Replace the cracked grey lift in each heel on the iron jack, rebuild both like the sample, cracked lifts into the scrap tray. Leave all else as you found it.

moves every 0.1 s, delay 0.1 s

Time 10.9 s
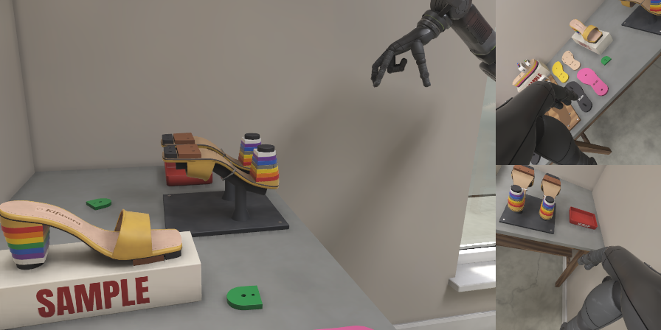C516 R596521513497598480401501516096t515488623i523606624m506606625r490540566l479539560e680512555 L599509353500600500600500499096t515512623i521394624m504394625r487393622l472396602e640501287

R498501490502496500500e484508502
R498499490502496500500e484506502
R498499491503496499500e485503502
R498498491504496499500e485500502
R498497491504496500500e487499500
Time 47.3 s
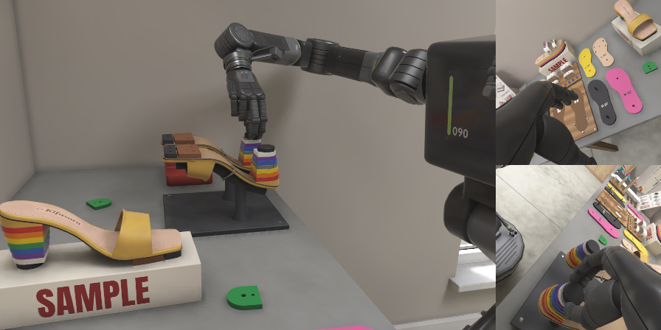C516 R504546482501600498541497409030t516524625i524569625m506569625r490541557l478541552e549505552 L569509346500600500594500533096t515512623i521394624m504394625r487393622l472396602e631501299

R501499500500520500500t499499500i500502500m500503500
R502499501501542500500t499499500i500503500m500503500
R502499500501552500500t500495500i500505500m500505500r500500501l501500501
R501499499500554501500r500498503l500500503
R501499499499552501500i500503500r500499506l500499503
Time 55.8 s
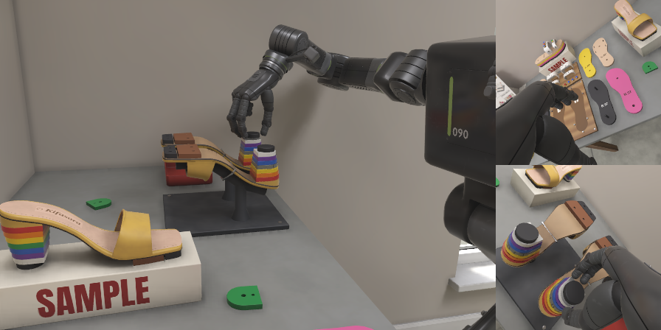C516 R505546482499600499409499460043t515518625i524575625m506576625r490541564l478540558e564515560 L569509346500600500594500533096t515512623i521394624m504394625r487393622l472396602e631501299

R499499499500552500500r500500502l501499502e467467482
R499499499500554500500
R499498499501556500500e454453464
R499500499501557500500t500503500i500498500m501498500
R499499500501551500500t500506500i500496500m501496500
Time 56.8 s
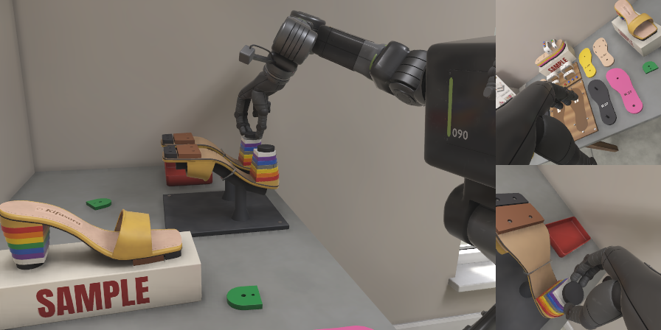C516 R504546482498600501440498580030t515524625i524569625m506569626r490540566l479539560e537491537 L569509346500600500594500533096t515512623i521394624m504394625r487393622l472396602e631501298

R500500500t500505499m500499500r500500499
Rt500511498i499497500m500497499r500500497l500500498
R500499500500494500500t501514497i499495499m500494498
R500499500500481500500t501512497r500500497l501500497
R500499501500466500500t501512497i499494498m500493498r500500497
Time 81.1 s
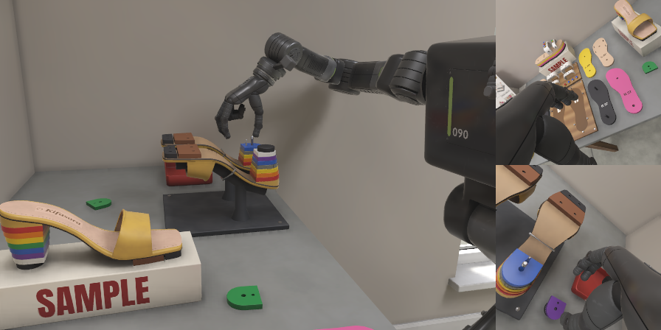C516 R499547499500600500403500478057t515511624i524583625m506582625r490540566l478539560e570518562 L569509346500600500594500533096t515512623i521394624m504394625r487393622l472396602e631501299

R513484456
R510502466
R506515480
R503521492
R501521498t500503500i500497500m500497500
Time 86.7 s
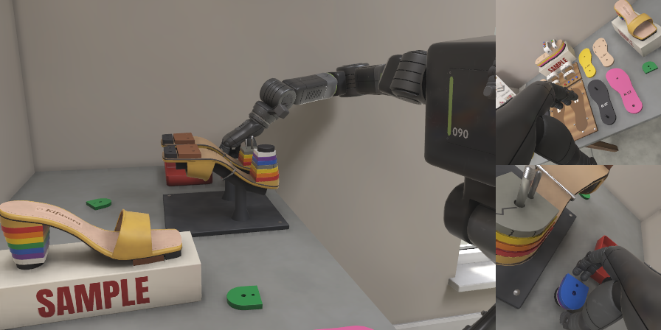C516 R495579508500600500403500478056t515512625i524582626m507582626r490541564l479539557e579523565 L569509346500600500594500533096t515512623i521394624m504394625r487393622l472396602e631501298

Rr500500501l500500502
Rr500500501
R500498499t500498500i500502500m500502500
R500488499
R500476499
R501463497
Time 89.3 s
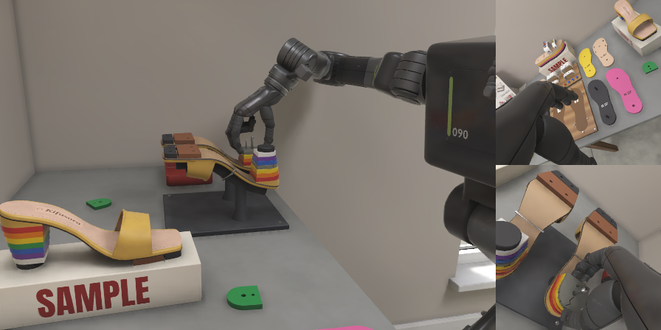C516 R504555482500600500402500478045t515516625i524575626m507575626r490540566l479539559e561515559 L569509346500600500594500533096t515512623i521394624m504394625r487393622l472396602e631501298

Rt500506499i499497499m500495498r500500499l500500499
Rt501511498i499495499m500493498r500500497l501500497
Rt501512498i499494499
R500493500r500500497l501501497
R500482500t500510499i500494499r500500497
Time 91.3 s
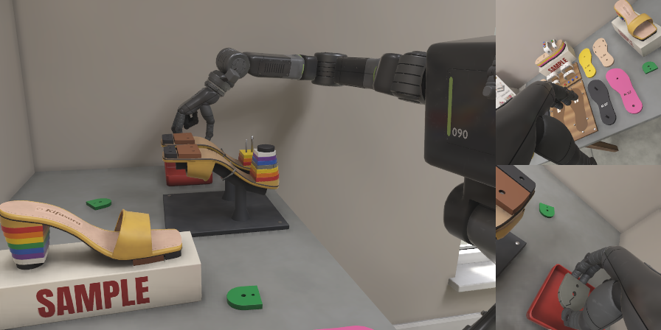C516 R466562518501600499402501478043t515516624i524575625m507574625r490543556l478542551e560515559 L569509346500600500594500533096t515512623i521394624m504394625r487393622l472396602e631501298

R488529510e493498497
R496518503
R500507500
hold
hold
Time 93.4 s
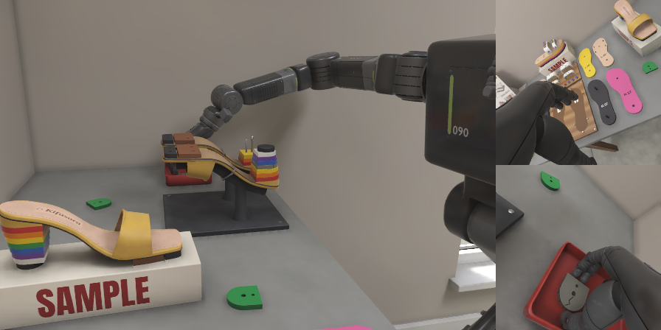C516 R463583521500600500402500479052t515512624i524579625m507579625r490543556l478542551e556516557 L569509346500600500594500533096t515512623i521394624m504394625r487393622l472396602e631500298

hold
Rm500499500
hold
Rt500501500
hold
hold
hold
R501500500
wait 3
R501489500
R500478499t500498500i500503500m500504500r500499501l500499501
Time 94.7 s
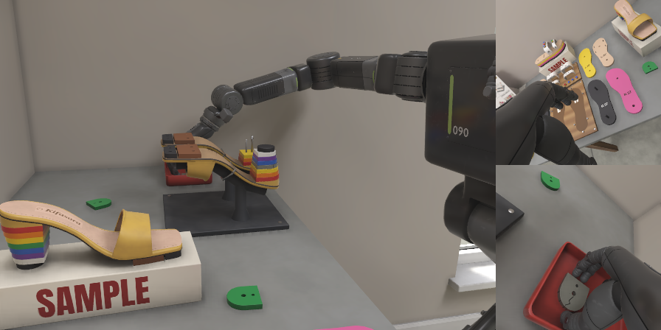C516 R463582522500600500402500479051t515513624i524579625m507579625r490543556l478542551e557516557 L569509346500600500594500533096t515512623i521394624m504394625r487393622l472396602e631501298

R497470496t500495500i500507500m500508500r500499502l500499504
R494471492501499500500m500507500r500498506l500499503
R483473481500498500500r500499504l501499505
R473477471500497500500r500497504l501499504
R466484463500497500500r500498504l501499504e462490475
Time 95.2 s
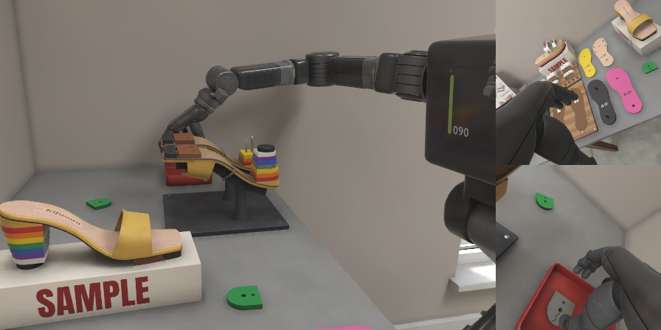C516 R456569515500600500403500476063t515508624i524586625m507586625r490541562l479540557e551514553 L569509346500600500594500533096t515512623i521394624m504394625r487393622l472396602e631500298

R464489461501497500500l500500502
R463493460500496500500
R464498461500496500500r500501501l500500501
R464501461500497501500r500501501
R464503461500497501500r500501501
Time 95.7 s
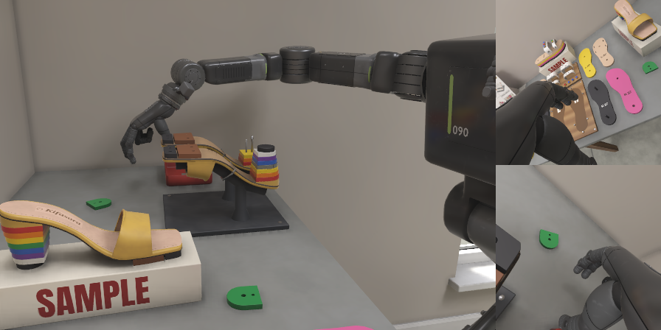C516 R439566497501600500404501471064t515508624i524586625m507586625r490540565l478539559e534511540 L569509346500600500594500533096t515512623i521394624m504394625r487393622l472396602e631500298

R464506461500496501500
R464510462500496501500e469507446
R467515465500497501500
R470519469501497501500
R481521479
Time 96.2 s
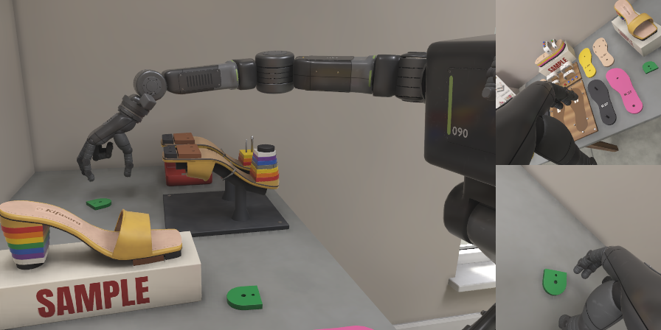C516 R421572477501600500406501465064t515508624i524586625m507586625r490540566l478539560e518515513 L569509346500600500594500533096t515512623i521394624m504394625r487393622l472396602e631501298

R491518489500499501500
R497509499
R500503500
hold
hold
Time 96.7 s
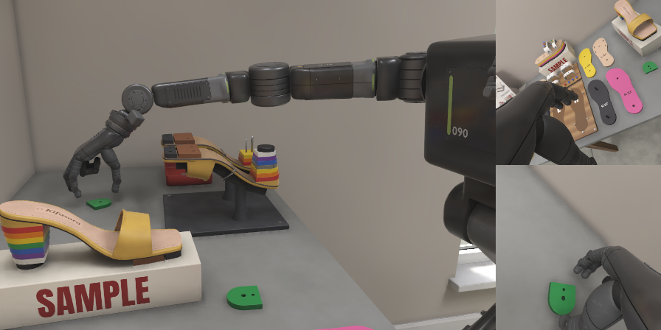C516 R417579472500600500407500463064t515508624i524586625m507586625r490540566l478539560e514521499 L569509346500600500594500533096t515512623i521394624m504394625r487393622l472396602e631501299

hold
hold
R501498502
hold
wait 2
R502500500500497500500
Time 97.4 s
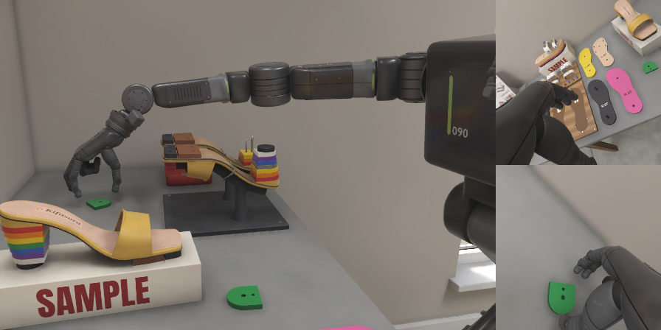C516 R417578473500600500407500463064t515508624i524586625m507586625r490540566l478539560e514521499 L569509346500600500594500533096t515512623i521394624m504394625r487393622l472396602e631501299

R503502500500493500500
R504504499500490500500
R504506498500488500500
R504508498500490500500
R503509499500493500500
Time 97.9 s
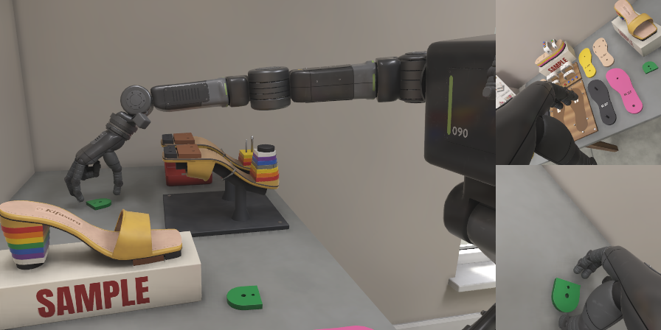C516 R418581472500600500414500449064t515508624i524586625m507586625r490540566l478539560e514524495 L569509346500600500594500533096t515512623i521394624m504394625r487393622l472396602e631501299

R503509500
R502507500e500504486
Re500502490
hold
hold
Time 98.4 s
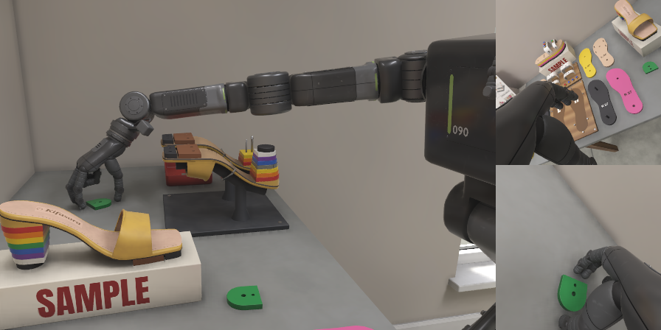C516 R418584472500600500416500446064t515508624i524586625m507586625r490540566l478539560e514526490 L569509346500600500594500533096t515512623i521394624m504394625r487393622l472396602e632500299

R501500500t500503500i500497500m500497500
Rt500506500i500494500m500495500
hold
Rt500505500i500495500m500495500
Rt500505500i500495500m500495500
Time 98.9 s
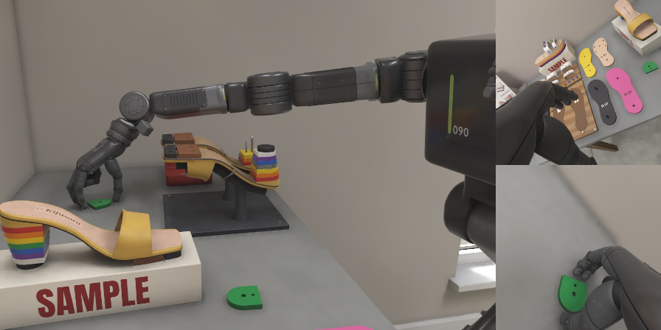C516 R418584472500600500416500446055t515511624i524581625m507582625r490540566l478539560e514526490 L569509346500600500594500533096t515512623i521394624m504394625r487393622l472396602e632500299

Ri500495500
Rt500504500i500495500m500495500
Rt500504500i500495500m500496500
Rt500504500i500495500m500496500
Rt500499500i500495500m500501500
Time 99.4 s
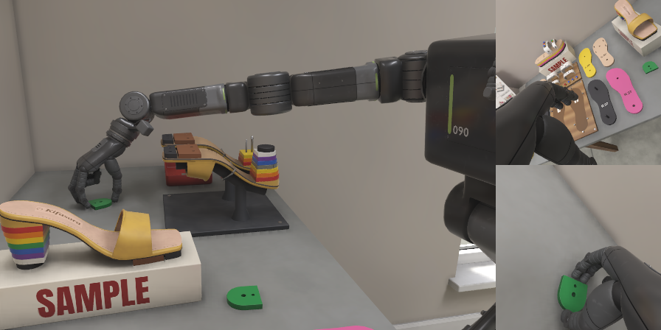C516 R418584472500600500416500446046t515514624i524574625m507576625r490540566l478539560e514526489 L569509346500600500594500533096t515512623i521394624m504394625r487393622l472396602e632500299

Ri500495500
Ri499495500
Rt500505500i499499500m500498500
Rt500508500i499499500m500497500r500500498l501500497
Rm500497500r500500497
Ri500497499m500497499r500500497
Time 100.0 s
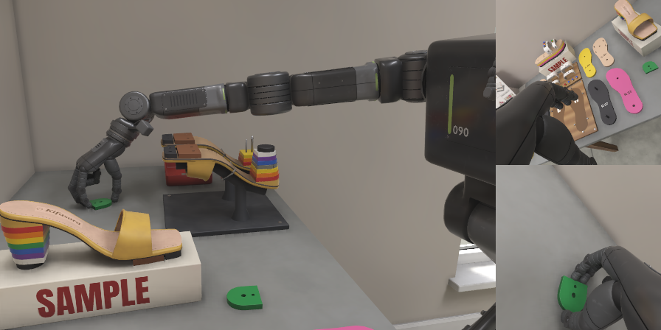C516 R418584472500600500416500446045t515515625i524572626m507576625r490540565l479539559e514526490 L569509346500600500594500533096t515512623i521394624m504394625r487393622l472396602e632500299

Rr500500497l500500498
R501501501
Rr500501498l500501498
hold
R501500501
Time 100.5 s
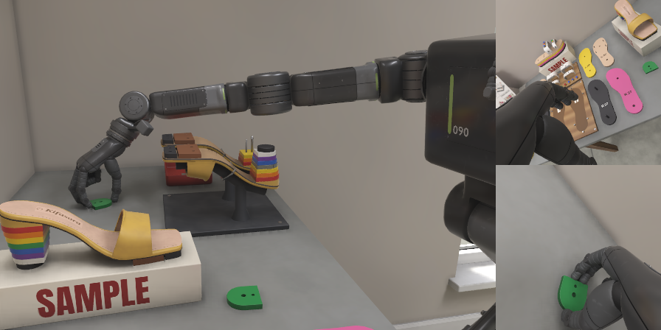C516 R418584472500600500416500446044t515515625i524572625m507576625r490541560l479540555e514526489 L569509346500600500594500533096t515512623i521394624m504394625r487393622l472396602e632500299

R501496501e500498508
R501488501e500494516
R502473502500502501500
R505459501500504501500
R512450502499506500500
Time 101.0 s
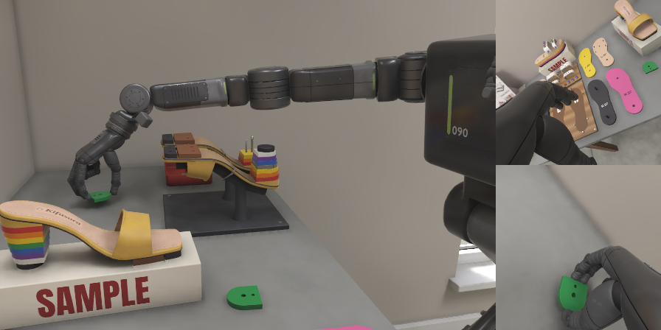C516 R419575472500600501414500448044t515515625i524572625m507576625r490541560l479540555e515520501 L569509346500600500594500533096t515512623i521394624m504394625r487393622l472396602e632500299

R519448502499507500500
R526451503500508500500e515468542
R533455503500508500500e517470540
R539460503499507499500e522474539
R543463504499507499500
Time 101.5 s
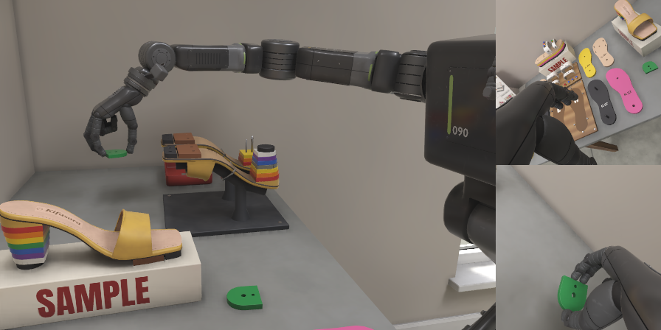C516 R433551474499600500408499460044t515515625i524572625m507576625r490541560l479540555e523505523 L569509346500600500594500533096t515512623i521394624m504394625r487393622l472396602e632500298

R547468504500507499500
R550473504500507499500
R551478505500507499500
R552481505500507499500t501506499m499498500
R554484505500507499500
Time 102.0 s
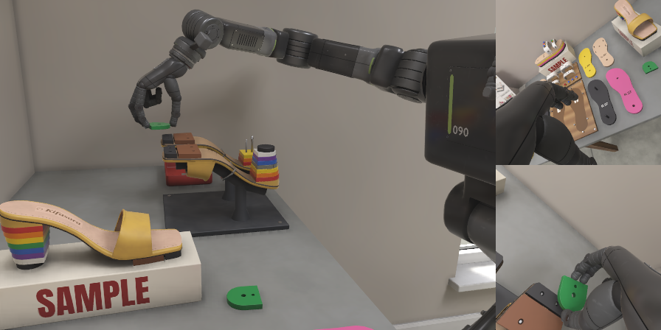C516 R455539477499600500404499472044t515515625i524572625m507576625r490541560l479540555e534501537 L569509346500600500594500533096t515512623i521394624m504394625r487393622l472396602e632500298

R556487505500507499500e526500524
R555491506500507499500
R555495505500507499500
R556499505500508499500
R554505505500507499500
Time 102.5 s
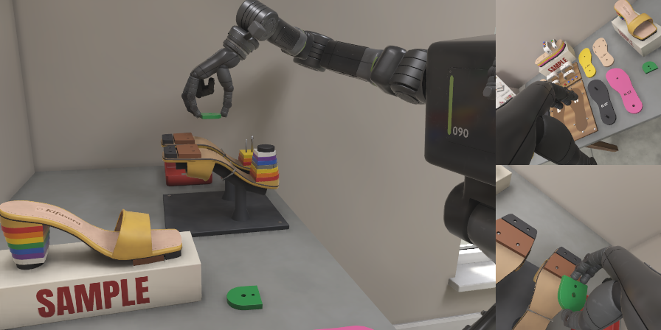C516 R483535480499600500401499485044t515515624i524572625m506576625r490541560l479540555e547503550 L569509346500600500594500533096t515512623i521394624m504394625r487393622l472396602e631501298

R549511505500507499500
R542517505501506499500
R527519503501504498500
R511517501500502498500
R502510499500501499500
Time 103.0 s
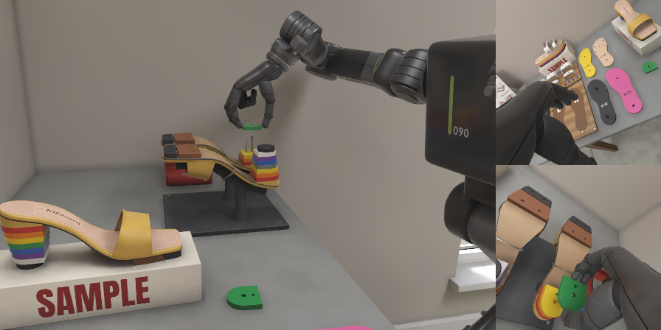C516 R504542482499600500400499496044t515515624i524572625m506576625r490541560l479540555e556509556 L569509346500600500594500533096t515512623i521394624m504394625r487393622l472396602e631501298

hold
hold
hold
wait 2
R499500499
hold
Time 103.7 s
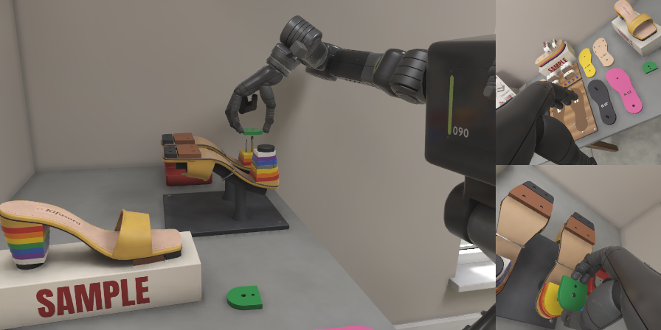C516 R504544482500600500400500496044t515515624i524572625m506576625r490541560l479540555e556510556 L569509346500600500594500533096t515512623i521394624m504394625r487393622l472396602e631501298

hold
R500499500
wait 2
R500501500500499500500
R500502500500498500500
R500503500
R500503500
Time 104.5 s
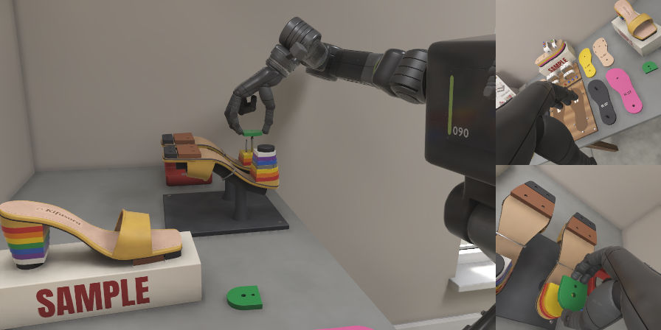C516 R503545482500600500400500494044t515515624i524572625m506576625r490541560l479540555e557510557 L569509346500600500594500533096t515512623i521394624m504394625r487393622l472396602e631501298

R500504500t499506500m501497500
R500504500
R500503500
hold
hold
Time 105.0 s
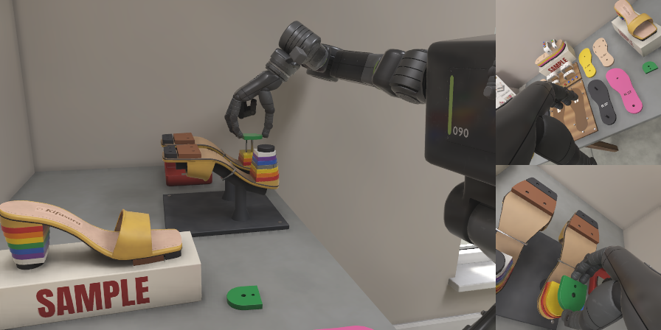C516 R503547482500600500400500494044t514515625i524572625m507576626r490541560l479540555e557511557 L569509346500600500594500533096t515512623i521394624m504394625r487393622l472396602e631501298

hold
R500508500
R500517500
R500520500
R500517500t501505499i500498500m499498499
R501510500t500502500i500499500m500499500
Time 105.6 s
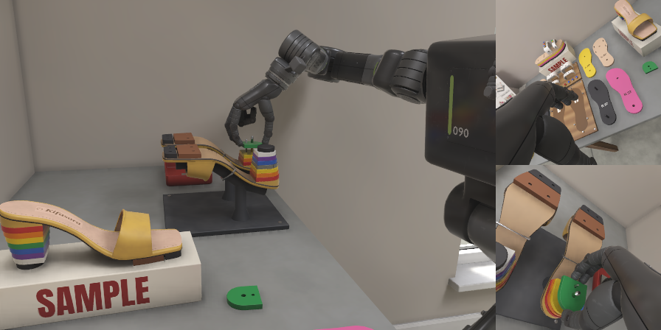C516 R503553482500600500400500494044t514515625i524572625m507576626r490541560l479540555e557512557 L569509346500600500594500533096t515512623i521394624m504394625r487393622l472396602e631501298

Rt500499500i500501500m500501500
R500500500t500498500i500501500m500501500
Rt500498500i500502500m500502500
Rt500498500i500503500m500503500
Rt500495500i500508500m500506500r500500501l500500501
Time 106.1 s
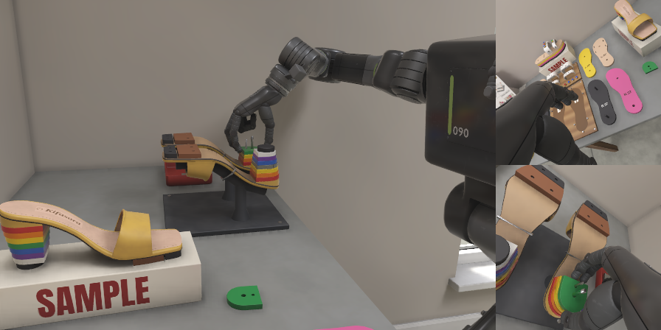C516 R503555482500600500400500494049t515513625i524575625m507578626r490541560l479540555e558512557 L569509346500600500594500533096t515512623i521394624m504394625r487393622l472396602e631501298

Rt500497500i500508500m500506500r500500502l500499502
Rr500499504l500498503
Rm500501500r500499504
Rr500500502l500500502
Rt501501500r500500502
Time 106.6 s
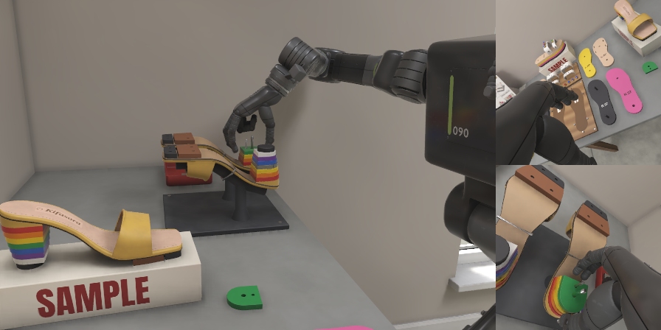C516 R503555482500600500400500494058t515510625i524583625m507583626r491540565l478539559e558512557 L569509346500600500594500533096t515512623i521394624m504394625r487393622l472396602e631501298

Rl501500501
Rl501500501
hold
R500498500
R500489500
R500480500
R500473499
R500472501
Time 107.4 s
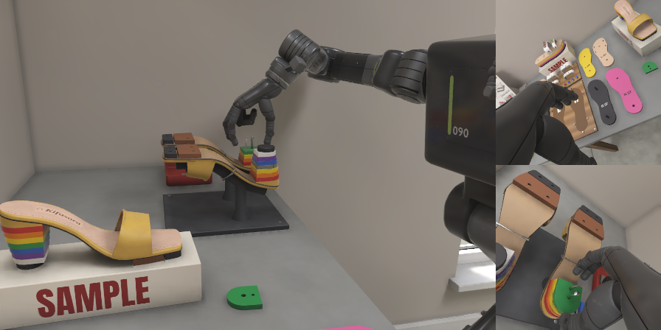C516 R503548482500600500400500494058t515510625i524583625m507583626r491540566l479539559e557511557 L569509346500600500594500533096t515512623i521394624m504394625r487393622l472396602e631501298

R498475507500499500500
R495483516500497500500
R491495529500496500500
R489508539500496500500
R488522541500496500500
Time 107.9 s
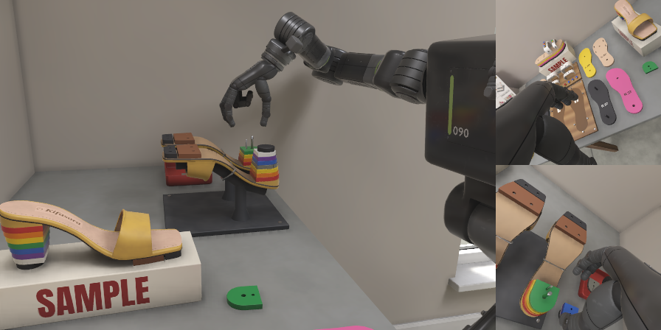C516 R500543493500600500401500490058t515510625i524583625m507583626r491540566l479539559e565515561 L569509346500600500594500533096t515512623i521394624m504394625r487393622l472396602e631501298

R489532537500495500500e532521510 Le500500499
R491540529500495500500e528519507
R493544521500496500500
R496544514501496500500
R498540508501496501500
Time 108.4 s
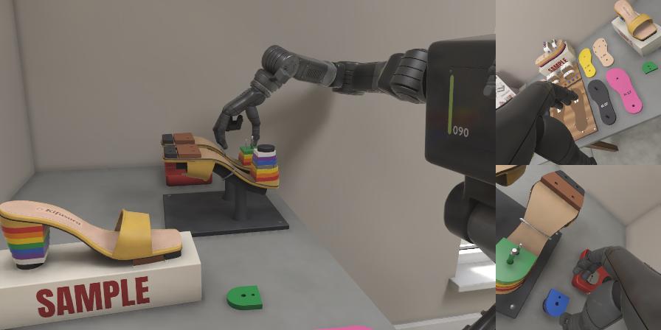C516 R496563507501600500402501481058t515510625i524583625m507583626r491540566l479539559e578522564 L569509346500600500594500533096t515512623i521394624m504394625r487393622l472396602e631501298

R499529504500497501500
R500519501
R500508500
R500502499
hold
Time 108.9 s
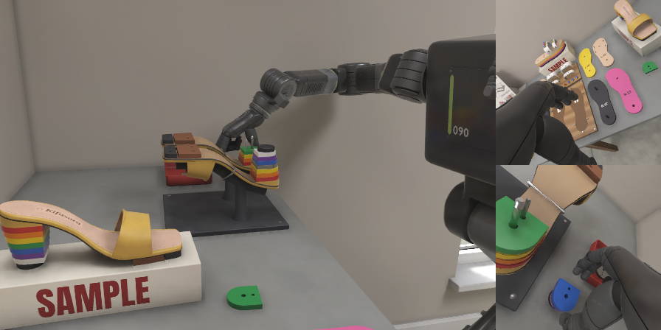C516 R495572508500600500402500479058t515510625i524583625m507583626r491540566l479539559e580522565 L569509346500600500594500533096t515512623i521394624m504394625r487393622l472396602e631501298

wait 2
R500507499
R500514499
R500516500
R499512499
R499506499
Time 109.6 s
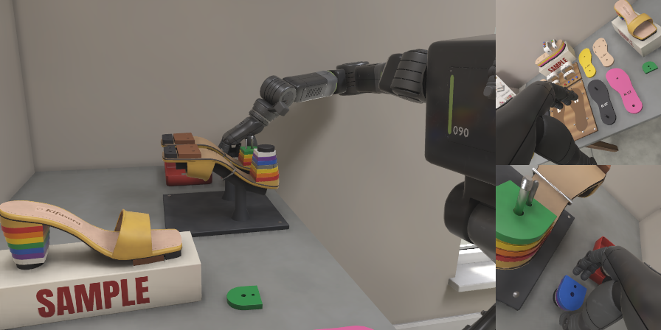C516 R495578508500600500402500479058t515510625i524583625m507583626r491540566l479539559e579522565 L569509346500600500594500533096t515512623i521394624m504394625r487393622l472396602e631501298

hold
hold
Rt500502500i500497500m500497500
Rt500504500i500495500m500495500
R500499500t500504500i500495500m500495500
Rt500504500i500495500m500494500
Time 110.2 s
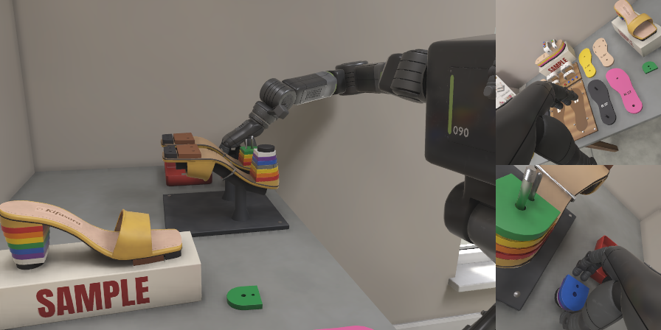C516 R495579508500600500402500479054t515512625i524580625m507581626r491540566l479539559e579521565 L569509346500600500594500533096t515512623i521394624m504394625r487393622l472396602e631501298

Rt500504500i500495500m500495500
Rt500504500i500495500m500494500
Rt500504500i500495500m500494500
Rt500501500i499500500m500499500
Rt500506499i499499500m500499499r500500499
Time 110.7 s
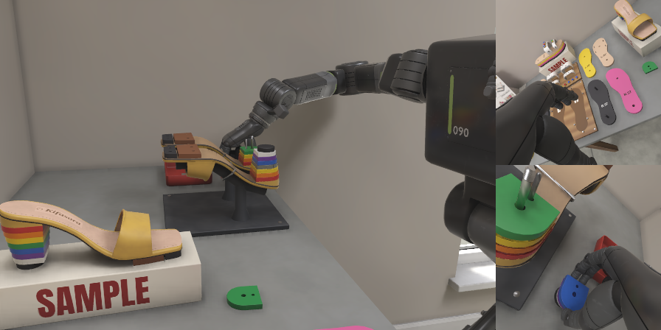C516 R495579508500600500402500479042t515516625i524573626m507573626r491540566l479539559e579521565 L569509346500600500594500533096t515512623i521394624m504394625r487393622l472396602e631501299

Rt500511498i499497499m499497498r500500497l500500498
Rt500513498i500494499m499494498
Rt500511498r500500497l501500497
Rt501512498i500493499m500493498r500500497
Ri499493499l501501497
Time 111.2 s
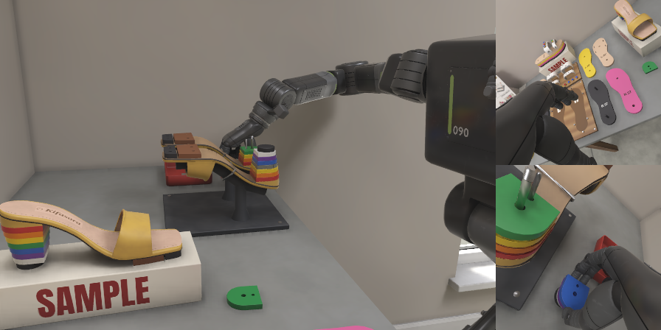C516 R495579508500600500402500479041t515518624i524573625m506573625r491540562l480539556e579521565 L569509346500600500594500533096t515512623i521394624m504394625r487393622l472396602e631501298

Rr499500497
hold
Rr500501497l500500498
R500498500
R500490499r500501498l500500498e502504500
R500479499
R501465496
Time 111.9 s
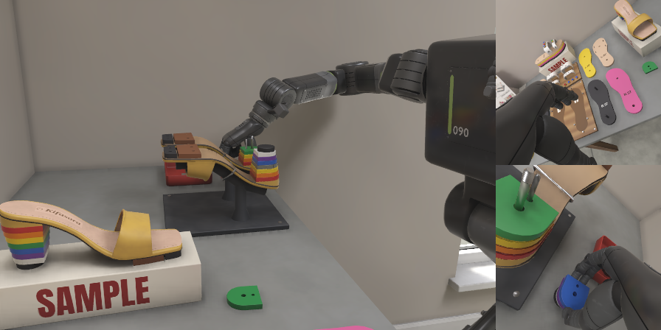C516 R495576508500600500402500479040t515518624i524573625m506573625r490541558l479540552e579523565 L569509346500600500594500533096t515512623i521394624m504394625r487393622l472396602e631501298

R502456493r499501499l500501499
R503452489
R504452484
R506454478m500494499r500502499l500501500
R508458472
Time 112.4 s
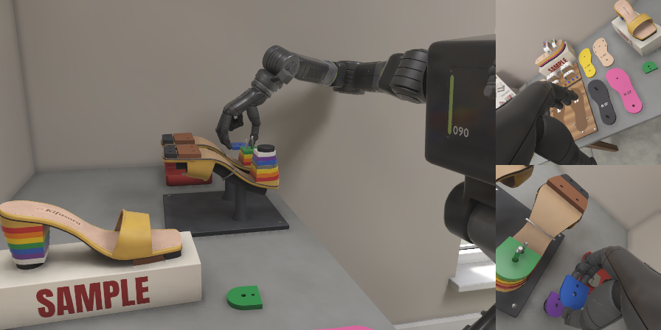C516 R497556504499600500402499479040t515518624i524573625m506573625r490542557l478541551e576521564 L569509346500600500594500533096t515512623i521394624m504394625r487393622l472396602e631501298

R510465465500499499500
R511474461
R511488462
R509501469
R505509481
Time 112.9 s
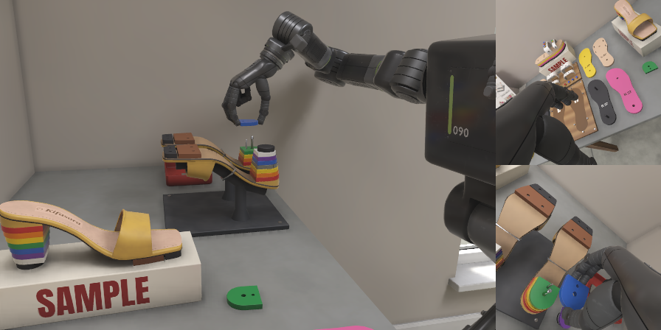C516 R502541487500600500402500478040t515518624i524573625m506573625r490543556l478542551e562513560 L569509346500600500594500533096t515512623i521394624m504394625r487393622l472396602e631501298

R502511493
R501507499
hold
hold
hold
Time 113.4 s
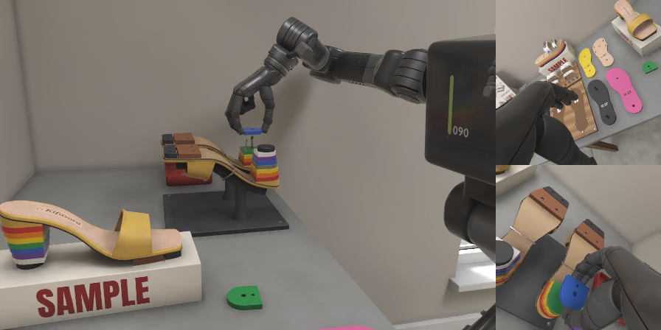C516 R504544482500600500402500478040t515518624i524573625m506573625r490543556l478542551e560512558 L569509346500600500594500533096t515512623i521394624m504394625r487393622l472396602e631501298

R500501500
R500503500500499500500
R500504500
R500504500
R500504500
R500504500
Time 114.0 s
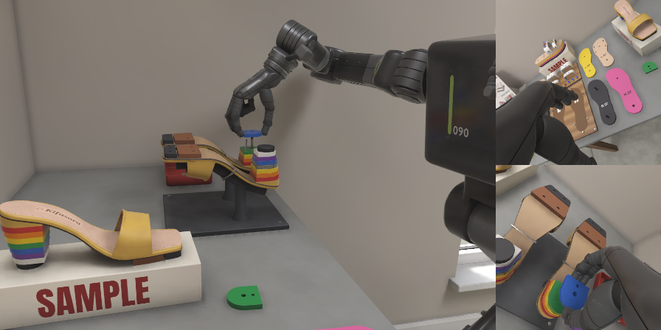C516 R504546482500600500403500477040t515518624i524573625m506573625r490543556l478542551e560512559 L569509346500600500594500533096t515512623i521394624m504394625r487393622l472396602e631501299

hold
hold
hold
R500507499
R500514499
